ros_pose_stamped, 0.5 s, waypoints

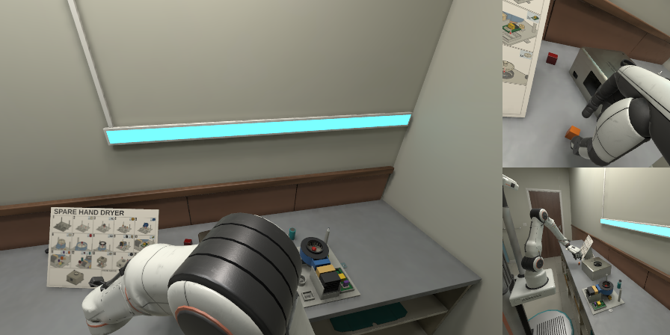R 501 289 83, 18 2 -98, 72 -68 11, 22, tips 21 36 177, 22 97 178, 8 61 106, -14 57 94, -31 55 84. Base. Camera 29 136 776, 86 -21 -47, -24 -97 0
pose: {position: {x: 0.5010, y: 0.2890, z: 0.0833}, orientation: {x: 0.913, y: 0.397, z: 0.085, w: 0.025}}
gripper: {position: 0.0221}
thumb: {thumb_x: 0.0211, thumb_y: 0.0358, thumb_z: 0.1765}
index: {index_x: 0.0219, index_y: 0.0970, index_z: 0.1777}
middle: {middle_x: 0.0085, middle_y: 0.0614, middle_z: 0.1056}
ring: {ring_x: -0.0140, ring_y: 0.0572, ring_z: 0.0937}
little: {little_x: -0.0305, little_y: 0.0553, little_z: 0.0843}
base: {forward: 0.0000, left: 0.0000, turn_left: 0.000}

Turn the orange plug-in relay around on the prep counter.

pose: {position: {x: 0.5083, y: 0.2831, z: 0.0446}, orientation: {x: 0.938, y: 0.338, z: 0.078, w: 0.015}}
gripper: {position: 0.0215}
thumb: {thumb_x: 0.0213, thumb_y: 0.0359, thumb_z: 0.1765}
index: {index_x: 0.0212, index_y: 0.0968, index_z: 0.1776}
middle: {middle_x: 0.0088, middle_y: 0.0612, middle_z: 0.1054}
ring: {ring_x: -0.0141, ring_y: 0.0576, ring_z: 0.0938}
little: {little_x: -0.0302, little_y: 0.0553, little_z: 0.0843}
base: {forward: 0.0002, left: 0.0000, turn_left: 0.000}
